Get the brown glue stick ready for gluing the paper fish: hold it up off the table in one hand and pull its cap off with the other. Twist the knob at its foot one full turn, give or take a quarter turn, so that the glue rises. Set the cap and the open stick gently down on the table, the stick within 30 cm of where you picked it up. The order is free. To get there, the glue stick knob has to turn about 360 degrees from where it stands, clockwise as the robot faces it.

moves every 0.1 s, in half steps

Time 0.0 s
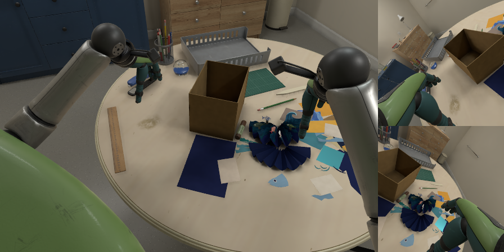C545 R569612365499600501540500592096t515488623i521606624m504606625r487607622l472604602e576602267 L471622410500600500460500408096t515512623i521394624m504394625r487393622l472396602e401615344

hold
Lm500502500
Li498500500m500519499r500511501l500502501
Li496500500m500544485r500542494l502524507
Li495500500m501555462r502563467l506554496
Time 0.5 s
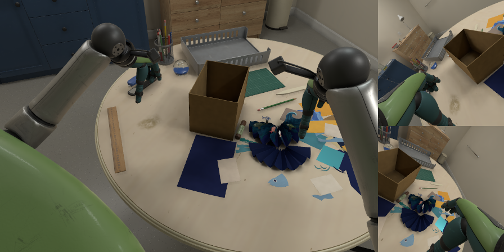C545 R569612365499600501540500592096t515488623i521606624m504606625r487607622l472604602e576602267 L471622410500600500460500408085t515512623i518395624m504428617r487423620l473411608e401615344

Lm502541456r503550448l507561468
Li498500500m502517469r502523457l505538455
Ll501511465
Lm500501494l500500486
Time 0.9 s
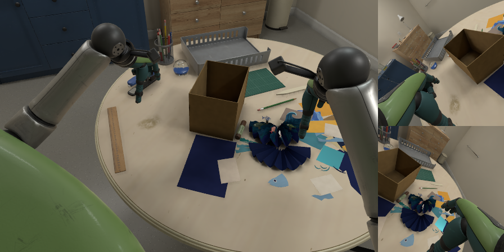C545 R569612365499600501540500592096t515488623i521606624m504606625r487607622l472604602e576602267 L471622410500600500460500408072t515512623i516395624m506456578r490461571l478462564e401615344

Lm500500496r500500498l501500497
Lr500500498l501500498
Ri501500500r500489501l500498501 Lr500500498
Ri502500500m501500500r500458494l502476507 Lr500500498
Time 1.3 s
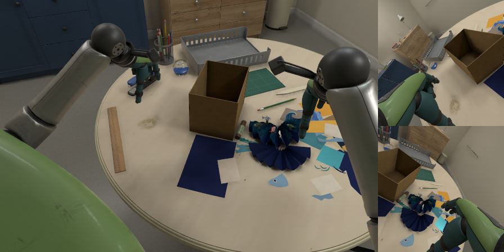C545 R569612365499600501540500592096t515488623i522605624m504606625r487599622l472602603e576602267 L471622410500600500460500408072t515512623i515395624m506456575r490461568l479462561e401615344

Ri502500500m502500500r502437467l506446496 Ll500500499
Rm502500500r503450448l507439468 Lr500500498
Rl505462455 Lr500499499l500499499
Rl501489465 Lr500499499
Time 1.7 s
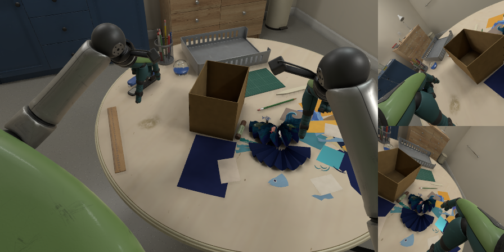C545 R569612365499600501540500592096t515488623i523606624m506606625r490540572l479537570e576602267 L471622410500600500460500408072t515512623i515395624m506456575r490460567l479461560e401615344

Rl500500486
Ri500498501r500500495l500501494
R496504495507500505500t500506501i500491501m500494500 L513504494504508502500t500494501i500505501
R490508488516500516500t500511501i500486501m500488500 L534512482512518505500t500489501i500511501
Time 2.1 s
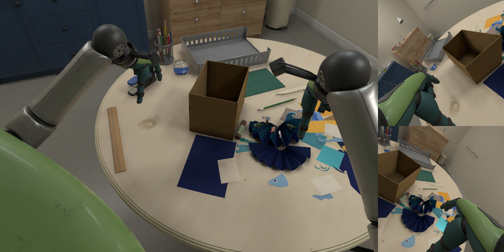C545 R569612364496600504540498592094t515491624i523599626m506603625r490540567l478539560e576603266 L473623409499600502456502410066t515509624i515398625m506456575r490460566l479461560e402615343

R484512477527500527500t500511501i501488500m500488500 L560522466522532511500t500488501i500512501
R479516471536500535500t500512500i501490500m500488500 L581530457529544513500t500487500i500513500
R475520466539500538500t500513500i500489500m500488500 L594534451533552514500t500488500i500513500
R472522466542500541500t500512500i500488500m500488500 L600538446537556516500t500487500i500513500
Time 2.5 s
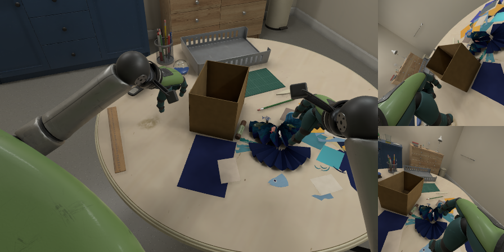C545 R563615359471591530542485589063t515507624i524584626m506586625r490540566l478539560e572613249 L492630401493596526428513432042t515493624i516416625m506456575r490460566l479461560e404617341

R473522468543500540500t500513500i500489500m500488500 L600540446537558516500t500487500i500513500
R473522468543500540500t500511500i500495500m500489500 L599540447537556516500t500488500i500512500
R473524468542500541500t500503500i500495500m500495500 L602540447537558516500t500490500i500505500
R472526469542500541500t500502500m500496500 L600540446537558516500t500493500i500504500
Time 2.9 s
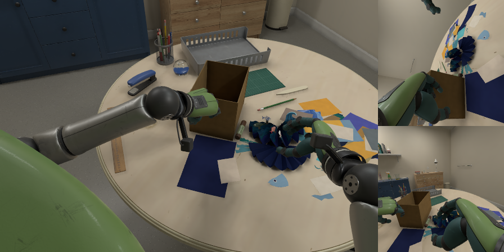C545 R556619352447565554549472582043t515517624i524575626m506575625r490540566l478539560e562622228 L514638390498584554405515473022t515479624i516427625m506456575r490460566l479461560e410618341

R473524470542500538500t500499500i500498500m500499500 L596540450537556516500t500498500i500503500
R473524470538500536500t501513498i499494499m500493498r500501498l500500498e457512442 L596542450537556516500t500501500i500501500
R478520477531500531500t500501500i500499500m500499500r500501500l500500499e445520465 L586540463533552514500t501483496i501517496m500500498r500500498l500500498
R483514486525500524500t499500500i500501500m500501500 L570540481526542512500t500495499i500504499m500500499r500500499l500500499
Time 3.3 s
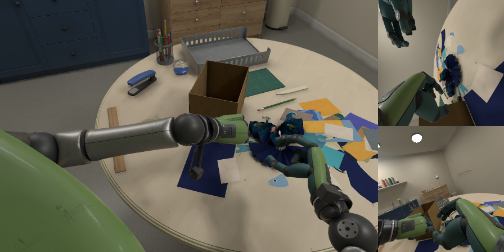C545 R550622347434534567558465574034t515522624i523571625m506571625r490541566l478539559e552625216 L534646382514568572401504515008t515470623i516437624m506456573r490460566l479461559e419616343

R488510492517500514500t499496501r500500501 L553540508518530509500t501481495i502518495m500500498r500500498l500500498
R496502495508500506500 L532540539508516504500t500508502i499492502m500500501r500500501l500500501
L517536556
L509532558t499512503
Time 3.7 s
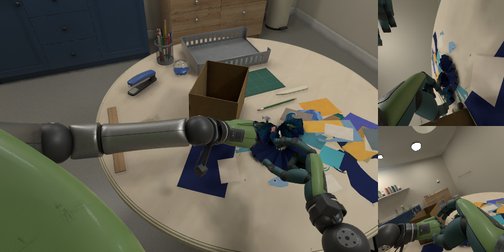C545 R550622346433527569559464572039t515520625i524573625m506574625r490540566l478539559e545629216 L541654390519564574403500525013t515473624i515433625m506456574r490460566l478461560e426613347

L505522540
L501508517
hold
hold
hold
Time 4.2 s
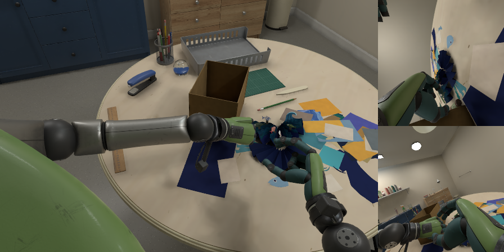C545 R550622346433527569559464572039t515520625i524573625m506574625r490540566l478539559e545628216 L541656394519565574403500525017t515476625i515431625m506456574r490460566l478461560e428611348

L506514513
L510524528500502500500
L510526531
L503522529
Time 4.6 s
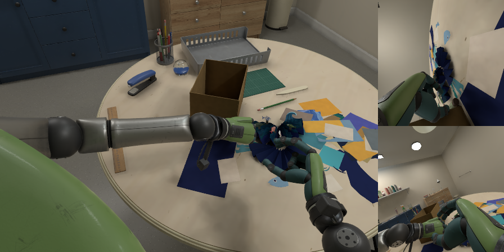C545 R550622346433527569559464572039t515520625i524573625m506574625r490540566l478539559e545628216 L543659398520565574403500526017t515476625i515431625m506456574r490460566l478461560e431610349

L494516521
L486512514
L485514510t500501499
L491520505
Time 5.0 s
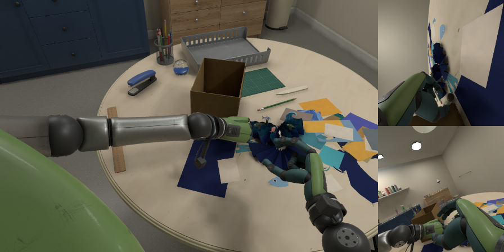C545 R550622346433527569559464572039t515520625i524573625m506574625r490540566l478539559e545628216 L541663402520565574403500526017t515475624i515431625m506456574r490460566l478461560e431609349

L498524501
L502522499
L502514499
Lt500500501
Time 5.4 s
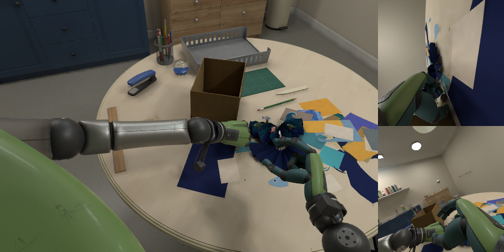C545 R550622346433527569559464572039t515520625i524573625m506574625r490540566l478539559e545628216 L541668402520565574404500526017t515476624i515431625m506456574r490460566l478461560e432610348

hold
hold
L496500498t500497500i500502500
Lt500494500i500504500
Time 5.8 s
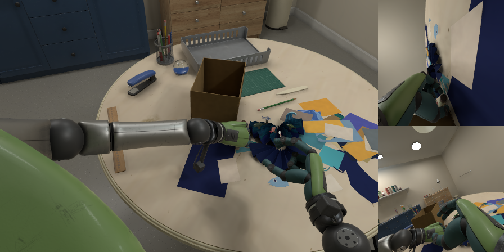C545 R550622346433527569559464572039t515520625i524573625m506574625r490540566l478539559e545628216 L540668401520565574403500526016t515475625i515432625m506456574r490460566l478461560e432610348

L497500500t500494500i500504500
Lt500495500i500504500
Lt500495500i500505500
Lt500495500
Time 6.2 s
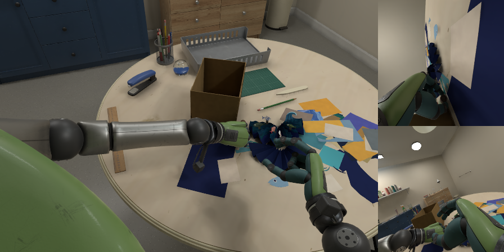C545 R550622346433527569559464572039t515520625i524573625m506574625r490540566l478539559e545628216 L540668401520565574403500526007t515469625i515437626m506456574r490460566l478461560e431610348

Lt500495500i500505500
Lt501494498i501506498r500500499
Lt502485494i503516494m500500497r500500497l501500498
Lt503476490i505524490
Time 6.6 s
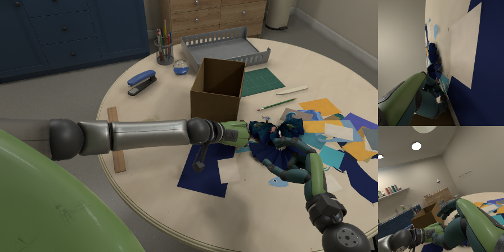C545 R550622346433527569559464572039t515520625i524573625m506574625r490540566l478539559e545628216 L540668401520565574403500526004t516467624i517439625m506456573r490460564l479461559e431610348

Lt502474489i504524489m500500497r500500497l501500497
Li500525489m500500497r500500497
L495508494t506476490m500500497r500500497l501500497
L496486483t511477491i496523489m500500497r500500497
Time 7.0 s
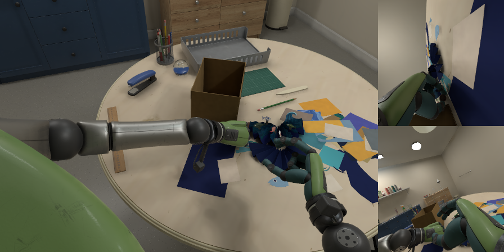C545 R550622346433527569559464572039t515520625i524573625m506574625r490540566l478539559e545628216 L540667401520565574403500526000t509463622i522440625m506456569r490460561l479461555e431611348

L499462467499500498500t513478491i498525488m500500497r500500497l500500498
L497440461491494492500t513480493i498522490m500500497r500499497l500500498
L490436466482484484500t511487496i498514495m500500497l500499498
L486432473469474471500t505487496i499511496m500500497r500499498l500499498
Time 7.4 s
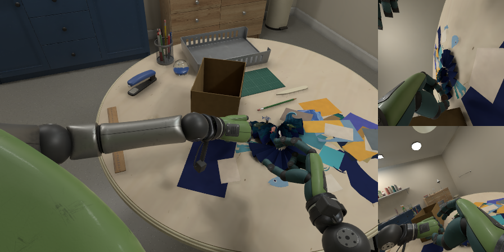C545 R550622346433527569559464572039t515520625i524573625m506574625r490540566l478539559e545628216 L539654393521570569402511518004t521467624i517440625m506456565r490460558l479460553e425613346

L479430478455464462500t500484495i499514495r500499498e469532466
L476430483450460455500t499483494i502515495m500499498l500499499
L476430483450460455500t499481493i503518493r499499499l500499499
L478432482450460455500t499478492i504521492r499498499
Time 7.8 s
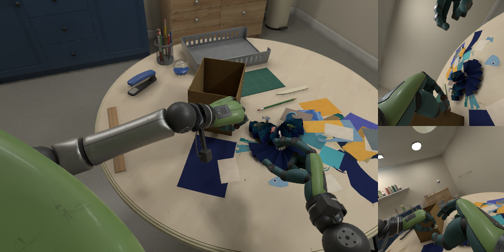C545 R550622346433527569559464572039t515520625i524573625m506574625r490540566l478539559e545628216 L534639388529583547412543479003t521466624i515439625m506455563r490459556l478459551e419621337

L476432483452460457500t499476490i505523490e498536442
L473436483452460457500i504524489e494524455
L470438483450458455500t499476490i499526488e486516473
L469452481449458454500t506477491i493526487e483514473
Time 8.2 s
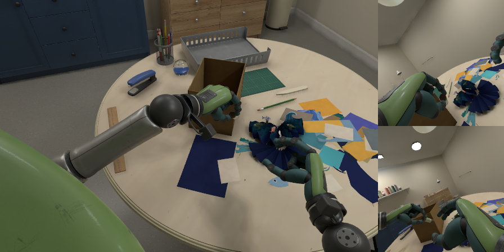C545 R550622346433527569559464572039t515520625i524573625m506574625r490540566l478539559e545628216 L529626384547584527442553438001t511463623i521439625m506455563r490457556l478459551e417627327

R497502503 L466468484450460455500t511478491i497526487e484518462
R485506513 L460484483449460457500t512477491i501525489e482520453
R472508526 L458494483447460455500e476520449
R463510533 L455500483449460454500t502475489i503524489e472516450
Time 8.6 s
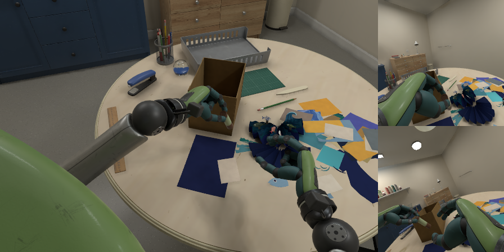C545 R545624350433527569559464572039t515520625i524573625m506574625r490540566l478539559e544629218 L521622379568572514481536409003t521466624i521440625m506455563r490457556l478459551e413631318

R460512536 L455502483450458455500e472512456
R460514536 L456502484450458455500e474510459
R460512536 L462502482450460455500t498476490e482510456
R460512536 L481510480454466460500e494508464
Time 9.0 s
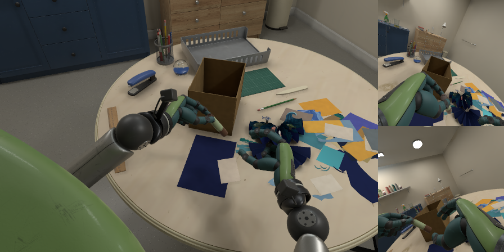C545 R536626358433527569559464572039t515520625i524573625m506574625r490540566l478539559e540631224 L512622375585551515518500402002t522465624i515440625m506455563r490457556l478459551e407634308

R461512535 L504516476459470466500e507506476
R466510531 L521520478469476471500t497477490e517504486
R472510523 L526518481478482479500e520504489
R485504513 L517512489487490490500t496477490e516502494
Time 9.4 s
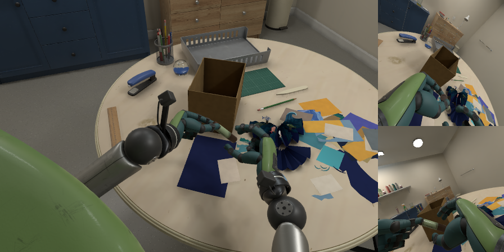C545 R530628364433527569559464572039t515520625i524573625m506574625r490540566l478539559e537633230 L517625371590538520531476408003t521465624i515440625m506455563r490457556l478459551e410635303

Le506500501
R500500500
hold
R500500500499500498500t500504500i500497500m500498500
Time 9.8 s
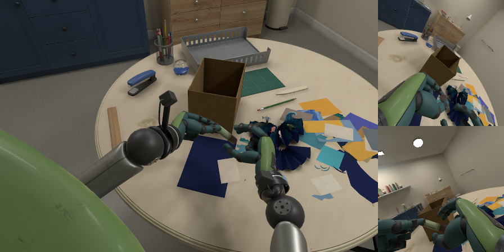C545 R529628364433527569559464572038t515520625i524573625m506574625r490540566l478539559e536633231 L517625371590538520531475408003t519466624i515440625m506455563r490457556l478459551e411635303

R494496502496502485500t500507500i500495500m500496500
R488490505494504474500i500495500m500496500 Lt498476490
R487486506492506468500t500506500i500495500m500496500
R487488506492508468500t500505500i500495500m500496500e455510514
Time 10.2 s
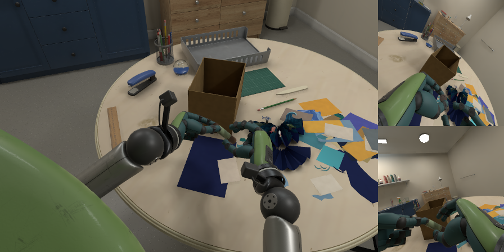C545 R527627365442543570554456572025t515528625i524567625m506569625r490540566l478539559e532634232 L517625371590538520531475408003t517466624i515439625m506455563r490457556l478459551e411635303

R489494509493508472500t500505500i500495500m500496500e472506513
R487500513495504478500t500505500i500495500m500496500e484504516
R484506518497502487500t500505500i500495500m500496500e498500517
R485514520t500505500i500494500m500496500e510498515
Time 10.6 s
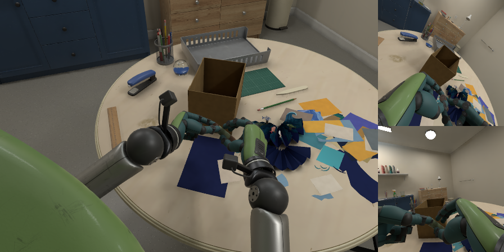C545 R525628368451552570550452572013t515534625i524561626m506564625r490540566l478539559e529635235 L517625371590538520531475408003t516465624i515439625m506455563r490457556l478459551e411635303

R490510513t500505500i500494500m500496500e508498509
Rt500500499i500499499m500496500e503500503 L502500499
R498502501i500500499m500496500
Rm500496500
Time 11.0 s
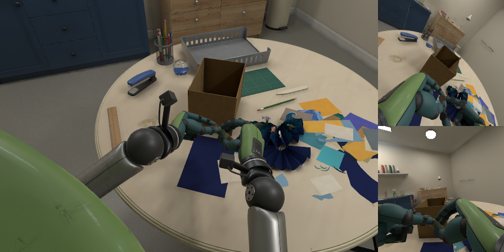C545 R524629369451552570550452572012t515532624i524560625m506559625r490540566l478539559e530635236 L517625371590538521532475408003t512465623i515439625m506455563r490457556l478459551e411635303

Rt500501500m500495500
Rm501500500
Rt501508498i499497499m500499499r500500499 Lt506477491i505525489
Rt501510497i499496499m500498498r500500498l501500499
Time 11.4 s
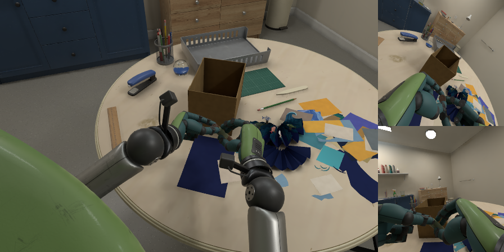C545 R524629369451552570550452572010t515533624i524559625m506558625r490540566l478539559e530635236 L517625371590538521531475408003t512465623i515439625m506455563r490457556l478459551e411635303

hold
Rm500496499r500500498l500501498
Rt501507498
hold
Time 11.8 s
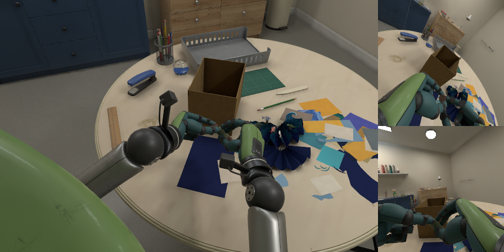C545 R524629369451552570550452572010t515534624i524559625m506557625r490541564l478540557e530635236 L517625371590538521531475408003t513466624i515439625m506455563r490457556l478459551e411635303

hold
Lt505475490
R500500503497498500500 L503498500496502511500
R500500503497496500500 L503496500492506525500
R501498502494494499500 L504494502491508530500
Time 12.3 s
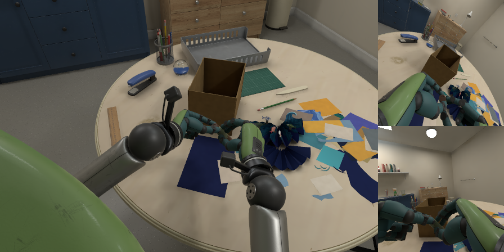C545 R524629369450553568549453573010t515533624i524559625m506557625r490540564l478540557e531634237 L517625371587546518532475409003t513465624i515439625m506455563r490457556l478459551e413634307

R503498503492490499500 L503494500491508530500
R504498505489486499500 L503496500491506530500
R504498505486486499500 L504496502490506532500
R504496505484484500500 L504496502489506530500
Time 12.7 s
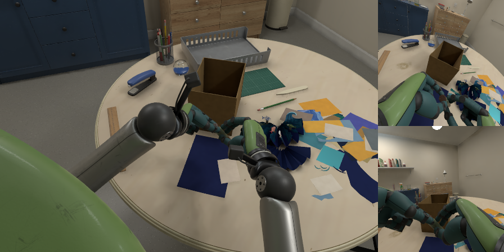C545 R524629369445559559542458581009t515533624i523559625m506556625r490540563l478540557e539632240 L517625371575566511533477409003t514466624i515439625m506455563r490457556l478459551e421631316

R505496506484484500500 L503496500493510529500
R505496506486484499500 L502498499511522520500
R501496507487484500500i500499500 L500500500532538507500
R500500500500500500500t501504499i500499500 L500500500500500500500
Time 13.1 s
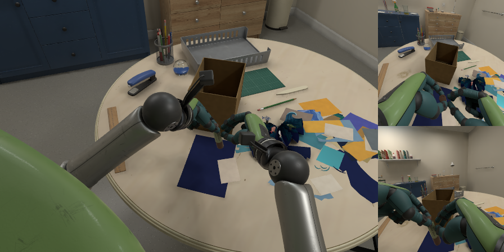C545 R525628370438565545531468589000t515539622i523556624m506554624r490540563l478540557e549628245 L517625371565575505520489403003t514466624i515439625m506455563r490457556l478459551e419629323

R499502496t501504499i500498499m500499499r500500499 L500498500
Rt501504499i500498499m500498499
Rt501504499i500498499m500498499l501500499
Rt500504499i500498500m500498499r500500499
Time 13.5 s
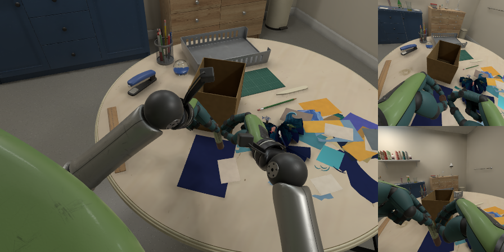C545 R524628370440564548534465587000t516543622i523554624m506553623r490540563l479540557e547629244 L517625371566575505529482406003t514466624i515439625m506455563r490457556l478459551e424629321

Rt500504499m500498499r500501498l500500499
Rt499496502i500501501m500501501r500500497l500500498
Rt499494503i500502501m500502502r500500504l500499504
Rt499492502i500503501m500506502r500500502l500500502
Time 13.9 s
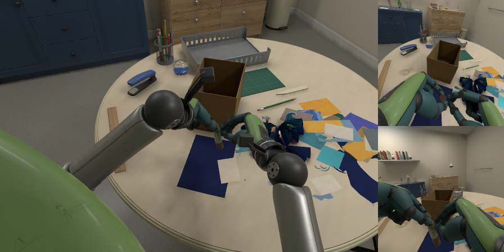C545 R525628370440564549534465587000t515541623i523555625m506554624r491540561l479539556e547629244 L517625371566575505529482406003t514466624i516439625m506455563r490457556l478459551e424629321

R508494494501500502500t500487501i500510501m500511501r500500502l500500502
R515486487503502503500t500480500i500514500m500515500r500500502l500500502
R517490483509506514500t500483500i500515500m500515500l500500502 L500502500507498489500e474500503
R510502484516510526500t500491500 L500504500514494476500e449504501
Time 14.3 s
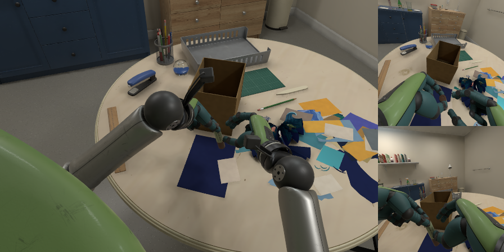C545 R527626368438559552537464586031t515522624i523569625m506569625r491540565l478539559e548629240 L517625371568573507529483406003t514466624i516439625m506455563r490457556l478459551e422629321

R507510484520514530500 L499506498516494472500e446508488
R507512486521514532500 L500506497514496473500e457510473
R507510486521512529500 L500504500510498481500
R505510488519512526500e507496474
